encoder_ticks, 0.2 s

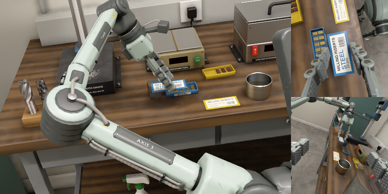R joints 46 31 14 126 -65 85 -16, 391 -120 221, 13 99 -7, 98 -11 19, 116. L joints -31 121 42 88 -37 88 -70, 511 304 91, -1 -47 -88, -100 1 1, 44. Torso joints 239. Camera -319 373 627, 82 0 -58, -8 -99 -11
2567,2402,2205,3485,1310,3016,1862,116,1698,3422,2527,3051,1625,3055,1247,44,239

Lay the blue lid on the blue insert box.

2567,2403,2205,3485,1310,3016,1862,116,1691,3428,2528,3042,1627,3052,1241,35,239
